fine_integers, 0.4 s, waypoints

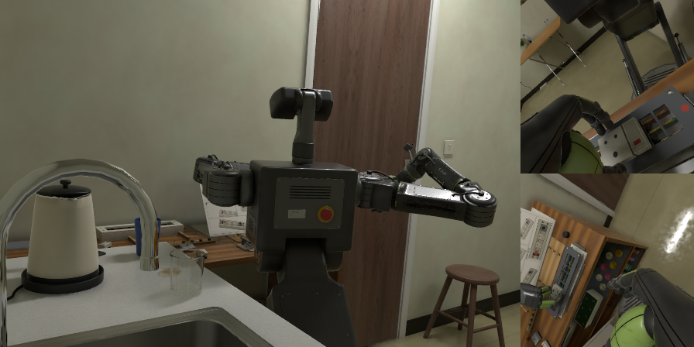R 239 -333 242, 14 95 -29, 50 -32 -81, 96, tips 15 -12 123, 21 106 124, 4 106 125, -13 107 122, -28 104 102. L 424 -38 59, 1 0 -100, 93 37 1, 45, tips 15 -15 124, 24 -76 125, 6 -76 125, -10 -43 56, -22 -42 51. Base. Camera -1381 456 534, 96 -23 -14, -22 -97 6
23881,-33299,24220,-18521,-3956,-4951,9600,1496,-1206,12306,2110,10569,12422,395,10637,12531,-1254,10674,12161,-2815,10440,10221,42385,-3777,5901,17580,25921,43,4529,1547,-1548,12413,2363,-7565,12496,623,-7588,12509,-1014,-4334,5550,-2205,-4232,5064,0,0,0

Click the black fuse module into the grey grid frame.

23844,-33237,24241,-18530,-3967,-4950,9600,1492,-1200,12307,2112,10562,12425,393,10631,12533,-1256,10666,12164,-2815,10434,10224,43260,-2306,8610,11541,29217,112,5510,1543,-1158,12417,2366,-8111,12497,629,-8170,12510,-1009,-4089,6311,-2100,-3943,5814,8,5,-1
